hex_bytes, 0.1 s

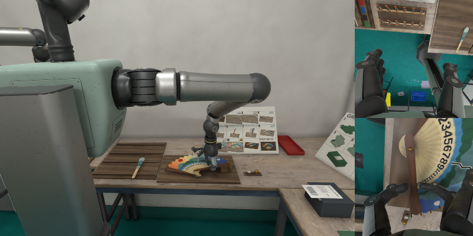R 140 585 872, -1 100 5, -24 -5 97, 21, tips 0 -21 129, 23 102 129, 0 18 131, -23 102 129. L -658 216 995, 0 100 -1, 100 0 -10, 126, tips 0 76 145, 23 -74 147, 0 -74 147, -23 -74 147. Base. Camera 632, -2 33 94, 100 5 0

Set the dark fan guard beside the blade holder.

8007FE819800800800D38800800800800800800800800800800800800800800800800800800000800800800800800800800800800800800800800800800
